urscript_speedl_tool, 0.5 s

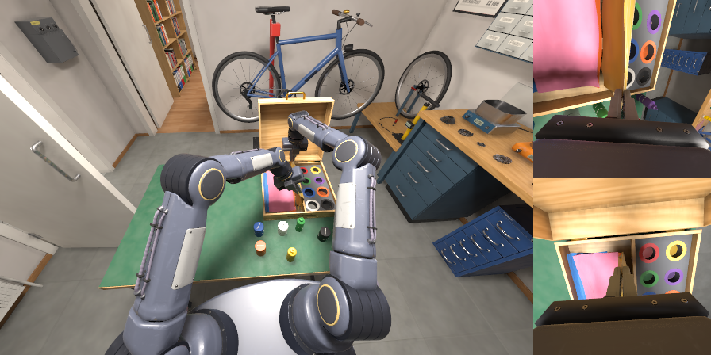R 127 594 661, 0 99 12, 100 -1 6, 3. L 134 596 459, 51 86 4, 86 -51 5, 3. Base. Head -12 48. Camera 1597, 0 75 67, 100 0 0

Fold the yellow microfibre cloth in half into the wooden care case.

speedl(in_tool([-0.005, -0.078, 0.036, -0.17, 0.00, -0.01]), a=5) # right
rq_move(244) # right
speedl(in_tool([0.001, -0.083, -0.005, 0.03, 0.00, 0.00]), a=5) # left
rq_move(243) # left
set_base([0.000, 0.000, 0.000])
set_head([0.00, 0.00])
